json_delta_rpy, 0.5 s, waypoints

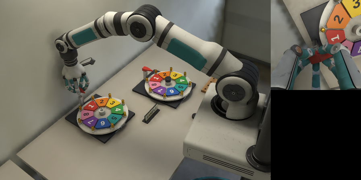R 761 1 130, 0 0 -100, -7 100 0, 23, tips 0 -17 146, 21 -8 145, 12 19 146, -10 15 146, -19 -6 145. Base. Camera 13 726 912, 40 -67 -63, -89 -46 -7

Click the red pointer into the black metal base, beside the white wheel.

{"arm": {"position": {"x": -0.6, "y": 0.9, "z": -26.7}, "rotation": {"roll": -0.1, "pitch": 0.0, "yaw": 1.5}, "grip": 0.05, "thumb": {"thumb_x": -1.0, "thumb_y": 18.9, "thumb_z": -12.0}, "index": {"index_x": -21.2, "index_y": 14.8, "index_z": -14.2}, "middle": {"middle_x": -11.2, "middle_y": -26.1, "middle_z": -16.2}, "ring": {"ring_x": 13.3, "ring_y": -26.9, "ring_z": -20.0}, "little": {"little_x": 27.0, "little_y": 9.7, "little_z": -18.0}}, "base": {"forward": 0.1, "left": 0.0, "turn_left": 0.0}}
